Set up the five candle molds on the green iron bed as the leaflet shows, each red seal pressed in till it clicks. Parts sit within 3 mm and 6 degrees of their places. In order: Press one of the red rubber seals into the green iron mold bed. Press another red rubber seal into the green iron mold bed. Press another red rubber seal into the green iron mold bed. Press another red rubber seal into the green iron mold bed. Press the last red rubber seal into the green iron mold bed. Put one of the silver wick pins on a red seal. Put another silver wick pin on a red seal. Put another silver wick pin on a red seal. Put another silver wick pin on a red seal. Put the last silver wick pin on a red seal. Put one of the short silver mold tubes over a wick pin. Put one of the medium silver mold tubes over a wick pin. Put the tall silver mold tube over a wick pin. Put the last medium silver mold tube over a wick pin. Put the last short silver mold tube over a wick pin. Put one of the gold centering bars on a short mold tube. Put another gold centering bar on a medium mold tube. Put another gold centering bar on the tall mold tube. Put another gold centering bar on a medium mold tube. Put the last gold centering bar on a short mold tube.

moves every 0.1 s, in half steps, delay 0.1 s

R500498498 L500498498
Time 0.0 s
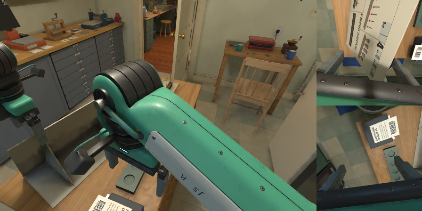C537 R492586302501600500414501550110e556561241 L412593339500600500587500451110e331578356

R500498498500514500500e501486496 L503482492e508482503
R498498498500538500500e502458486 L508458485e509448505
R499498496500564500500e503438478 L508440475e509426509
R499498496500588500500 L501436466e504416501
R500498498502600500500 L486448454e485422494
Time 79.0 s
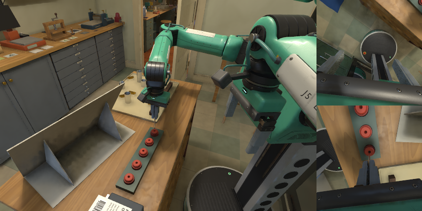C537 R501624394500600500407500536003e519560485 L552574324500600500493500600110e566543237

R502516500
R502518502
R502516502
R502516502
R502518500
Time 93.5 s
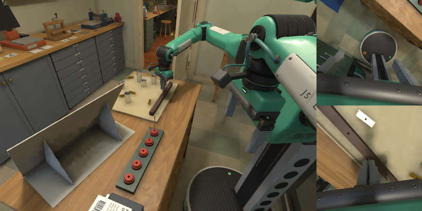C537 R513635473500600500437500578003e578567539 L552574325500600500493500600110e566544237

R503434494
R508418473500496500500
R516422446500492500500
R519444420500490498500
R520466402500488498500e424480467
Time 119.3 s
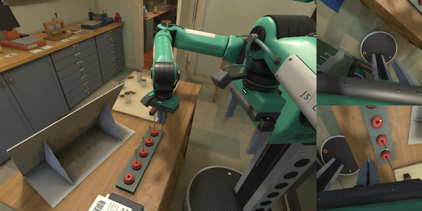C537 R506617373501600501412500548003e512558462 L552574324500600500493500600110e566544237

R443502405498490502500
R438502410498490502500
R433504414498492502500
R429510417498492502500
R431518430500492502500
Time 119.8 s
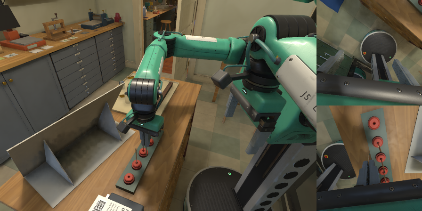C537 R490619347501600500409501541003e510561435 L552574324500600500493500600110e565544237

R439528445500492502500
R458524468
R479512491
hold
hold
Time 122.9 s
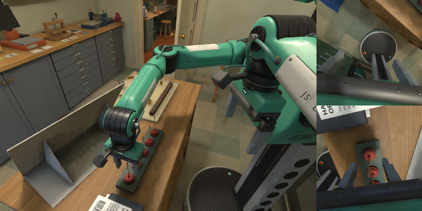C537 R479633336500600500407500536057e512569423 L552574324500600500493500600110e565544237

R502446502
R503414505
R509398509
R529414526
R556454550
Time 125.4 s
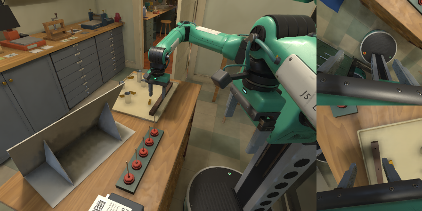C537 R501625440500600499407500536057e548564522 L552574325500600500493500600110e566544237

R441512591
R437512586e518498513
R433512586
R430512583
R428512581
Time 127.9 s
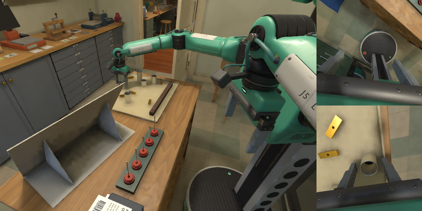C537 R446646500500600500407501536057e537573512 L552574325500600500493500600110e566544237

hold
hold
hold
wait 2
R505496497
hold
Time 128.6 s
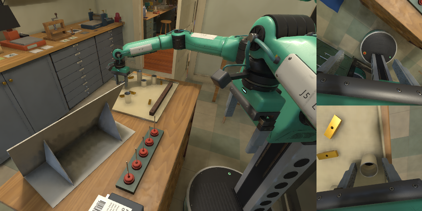C537 R446646500500600500407500536057e537573512 L552574325500600500493500600110e566543237

R502496498
hold
hold
R502498498500500500460
R502498498500500500460
R502498498500500500460
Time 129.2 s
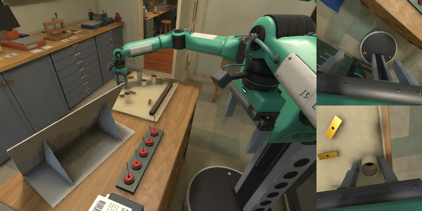C537 R446646500500600500407500536036e537573512 L552574325500600500493500600110e566543237

R502496500500500502490
R509480495500500502490
R520452487500500500490
R539434469
R559436452
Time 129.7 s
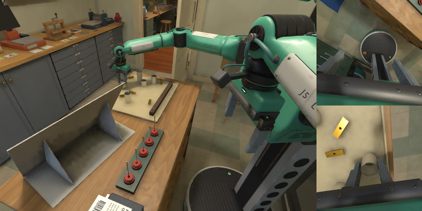C537 R450638497500600500407500537036e541570516 L552574325500600500493500600110e566543237

R575446438
R580456431
R581464427
R580470422
R578474420e517486510
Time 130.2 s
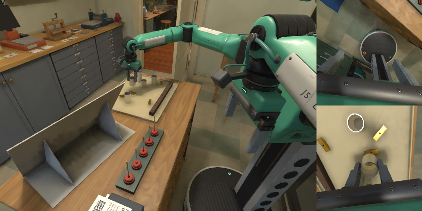C537 R468628481499600500407499536036e550566524 L552574325500600500493500600110e566543237

R576474418
R575474416
R573474411
R567474409
R564474406
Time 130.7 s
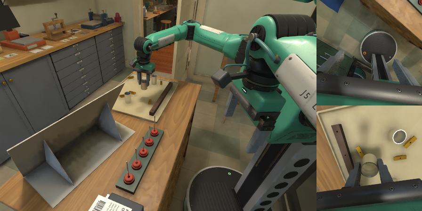C537 R487621459499600500407499537036e553563526 L552574325500600500493500600110e566544237

R558474403e464482471
R552474400e453482461 Le502498500
R545476399e444486450
R539476396e439488443
R529476395e435482430
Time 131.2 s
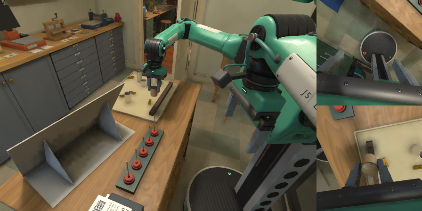C537 R501615433500600500407500537036e543559518 L552574325500600500493500600110e566543237

R521476392
R511480391
R499482391
R490494402
R487508417
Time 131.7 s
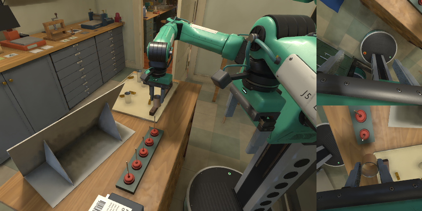C537 R503610401500600500407500537036e523555492 L552574324500600500493500600110e566543237

R489514446
R495508477
hold
hold
hold
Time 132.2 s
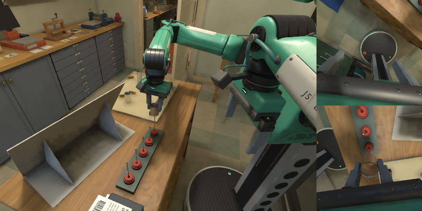C537 R501612394500600500407500537036e520556485 L552574324500600500493500600110e566543237

hold
hold
R502500502
hold
hold
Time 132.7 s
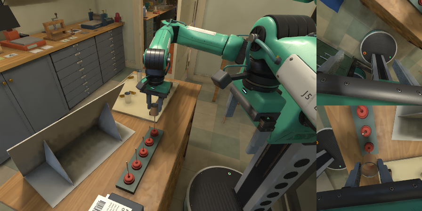C537 R501612394500600500407500537036e520556485 L552574324500600500493500600110e566543237

R502498502
hold
R502502502
R502524500e497508494
R504552499e495524493
R504574499e495538495
R504588499e495548495
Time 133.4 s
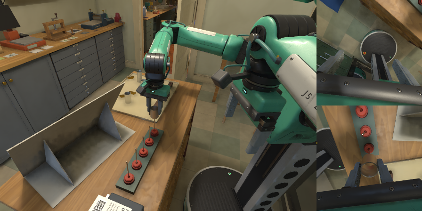C537 R501618394500600500407500537036e519558485 L552574324500600500493500600110e566543237

R502584500e495546491
R502570500e497534494
R504548503e499524496
R502526500e500518500
R502518502e500514500
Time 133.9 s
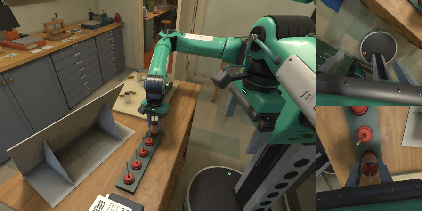C537 R501638394500600500407500536036e518568484 L552574324500600500493500600110e566544237

R502516502
R502510500
hold
hold
R502504500500500500521
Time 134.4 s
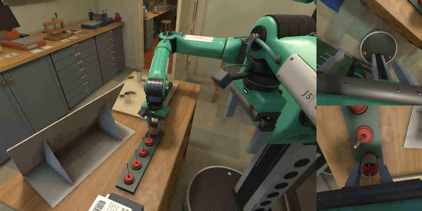C537 R501641394500600500407500536036e518570484 L552574324500600500493500600110e566543237

hold
hold
hold
R502492502
R502464502
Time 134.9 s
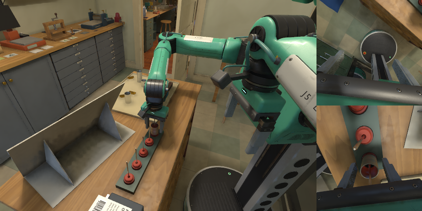C537 R501641394500600500407500536057e518570484 L552574324500600500493500600110e566543237

R502432502
R502410502
R502398502
R499392508
R494396515e509444507
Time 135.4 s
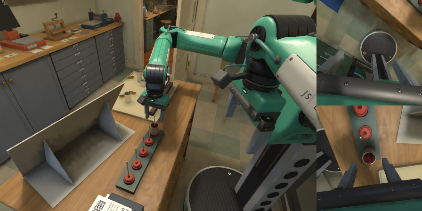C537 R501624394499600500407500536057e519562485 L552574324500600500493500600110e566543237

R484400530
R475412545
R464434566
R454456580
R449480590
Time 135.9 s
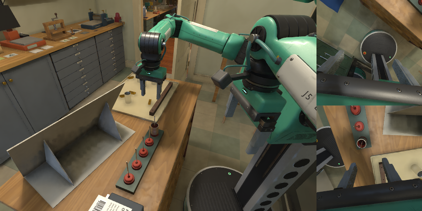C537 R494599406500600500407500536057e526550495 L552574324500600500493500600110e566543237

R448500594
R448514594
R449520590
R449524590e524516534
R449526590e522512529
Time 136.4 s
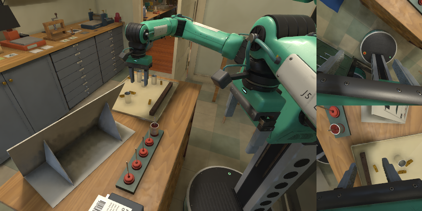C537 R480600430500600499407500536057e534555507 L552574324500600500493500600110e566543237

R451532588e517516523
R454540584e515522520
R456550581e512522516
R459558573
R467572560
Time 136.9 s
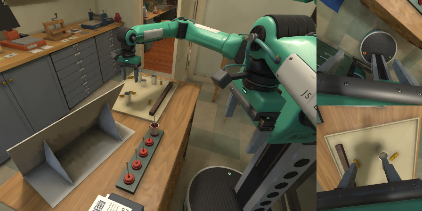C537 R467612453500600499407501536057e538560513 L552574325500600500493500600110e566543237

R473584547
R484582528
R494570515
R499540506
R502510500
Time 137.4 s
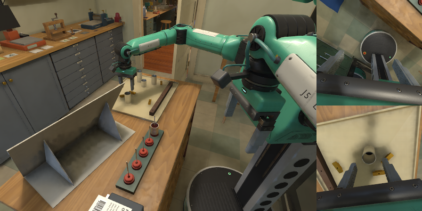C537 R461631462500600500407501536057e539567514 L552574325500600500493500600110e566543237

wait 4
R502498498
hold
hold
hold
R503520496
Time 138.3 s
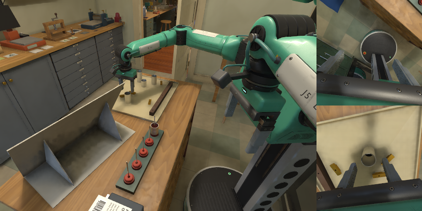C537 R461632462500600500407500536057e539568514 L552574325500600500493500600110e566543237

R503540494
R503544494
R502532498
R502518500
hold
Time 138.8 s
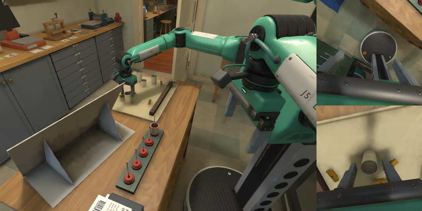C537 R461641461500600500407500536057e538571513 L552574325500600500493500600110e566543237

R502498498
hold
R502498498500500500460
R502498500500500500460
R502498500500500500460
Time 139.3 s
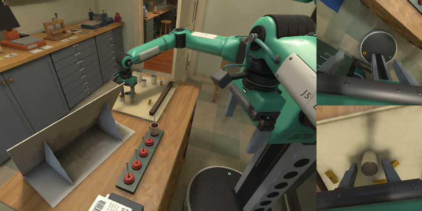C537 R461642461500600500407500536036e538572513 L552574325500600500493500600110e566543237

R502498500500500500464
R502492500
R504464499
R506432497
R514408490e503460505 Le498502500
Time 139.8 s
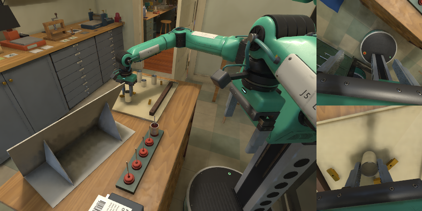C537 R462635461500600500407500536035e538569514 L552574325500600500493500600110e566543237

R525400483
R536400471
R546412460
R552422445
R556436433
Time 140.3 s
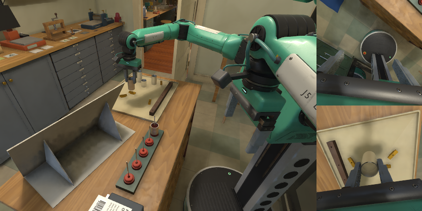C537 R470612454499600500407500537035e540561515 L552574325500600500493500600110e566543237

R556452421
R553464413e474480470
R547472408e467480461
R544476403e462480452
R541478399
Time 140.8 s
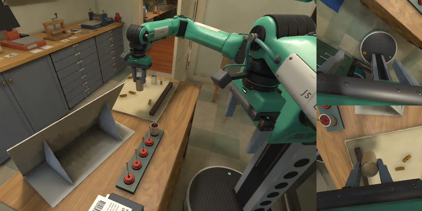C537 R485601428500600500407500536035e534554507 L552574325500600500493500600110e566543237

R536478400
R532480400
R529482397
R525488396
R525496394e460486414
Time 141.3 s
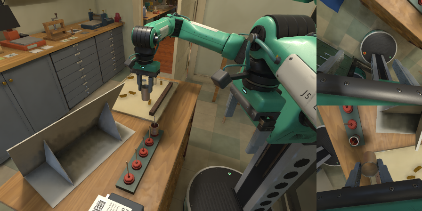C537 R492597401500600500407500537035e522550488 L552574324500600500493500600110e566543237

R520512400e465492416
R517530409
R511550437
R507556465
R504536486
